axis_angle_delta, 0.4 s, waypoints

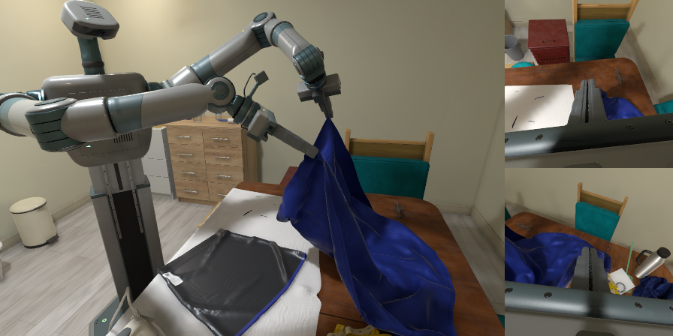R 663 438 1223, 39 74 -55, 88 -47 0, 2. L 403 717 1242, -32 63 -71, 75 63 22, 2. Camera 1193 14 1446, -83 41 -36, 46 89 -4

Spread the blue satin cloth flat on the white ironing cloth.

right position: 0.0 0.0 4.8; gripper: 0.0
left position: -0.1 0.0 4.8; gripper: 0.0
